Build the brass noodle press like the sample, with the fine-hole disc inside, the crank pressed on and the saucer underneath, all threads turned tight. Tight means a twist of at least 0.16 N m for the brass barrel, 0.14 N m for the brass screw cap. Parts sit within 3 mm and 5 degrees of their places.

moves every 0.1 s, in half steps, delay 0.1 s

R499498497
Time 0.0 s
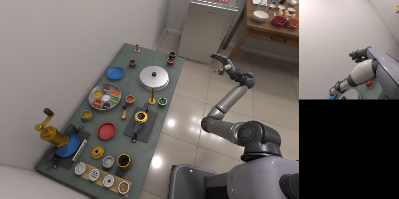C558 R589633393400491498501473596080t513490603i518589604m503590605r489590602e587684327

R499492497
R499478497e502482501
R499460497e501464503
R499446497e501450503
R499442497e501446503
R499448497e500448500
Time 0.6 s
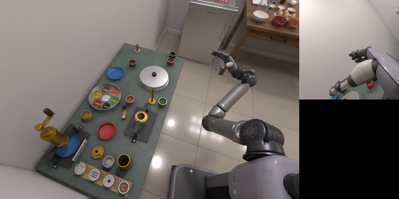C558 R589626393400491498501473596080t513490603i518589604m503590605r489590602e588677327

R498464499e500456496
hold
hold
hold
hold
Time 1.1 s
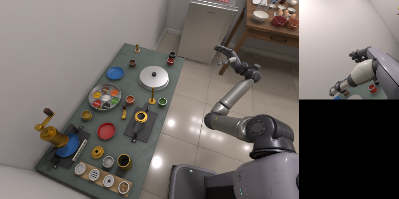C558 R589620393400491498501473596080t513490603i518589604m503590605r489590602e587672327

R499496497
R501492498501502503500
R502486501503504508500
R502476505507508515500
R505466508510512525500e475496497
R511456511513516535500e470494495
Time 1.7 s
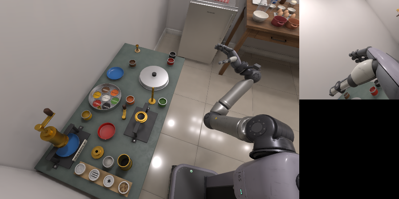C558 R590618394401485501505471595080t513490603i518589604m503590605r489590602e585671327

R519448512514520542500e462492494
R527440512515526551500e452486492
R539436510516530559500e443482491
R552436509515532568500e437478491
R566442506514536576500e431472489
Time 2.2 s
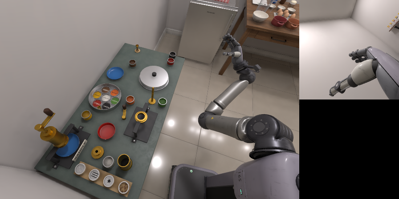C558 R595606397411456513529467590080t513490603i518589604m503590605r489590602e577669326

R580450503511538583500e428464488
R591466498507540590500e424456486
R601484493502540597500e422448486
R605510488497538604500e420442485
R595540491494532607500e420428487
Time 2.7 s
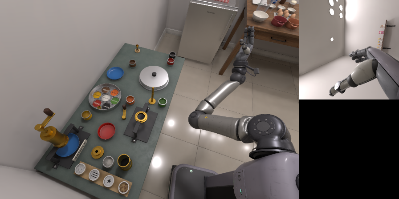C558 R616595398467410527570496572080t513490603i518589604m503590605r489590602e559659323

R568572506495516605500e418410490
R534594523498502602500e420390496
R486606544501486599500e425374495
R398594571511464596500e427364477
R322574587522448600500e436360461
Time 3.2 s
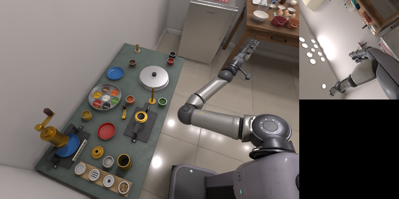C558 R628613402539413531555549568080t513490603i518589604m503590605r489590602e542636321

R288562585525444610500e449356455
R286552569520448617500e466358459
R285532554514452621500e484360464
R279502541512454620500e498360465
R274466526512454616500e510366463
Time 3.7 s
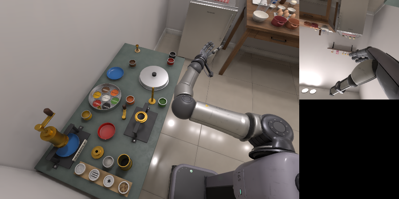C558 R585627419581460543480551584080t513490603i518589604m503590605r489590602e535606312

R278430510512456609500
R288398495511458602500
R305376480511460596500
R328358469511462590500
R352352461510464581500
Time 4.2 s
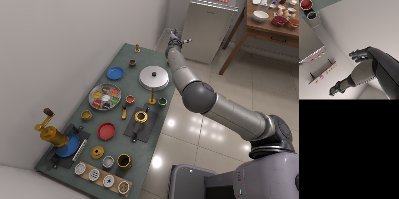C558 R539612421571518568431506572080t513490603i518589604m503590605r489590602e541581304

R377350458509468572500
R399358456508470563500
R423370456507474554500
R443390459505480543500
R460412466505484532500
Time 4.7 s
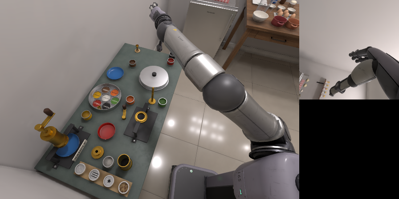C558 R513583414539541582424464554080t513490603i518589604m503590605r489590602e549568298

R475440476503490520500
R487466484502494511500
R495484492
hold
hold
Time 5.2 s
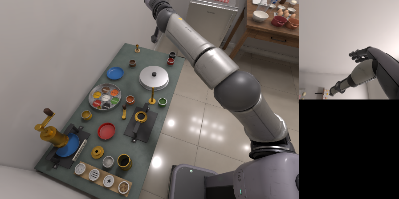C558 R508573410528544585426454549080t513490603i518589604m503590605r489590602e551565297

hold
hold
hold
R502496494
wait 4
R501506498497498501500
R496532499490494503500
R489572500478486507500
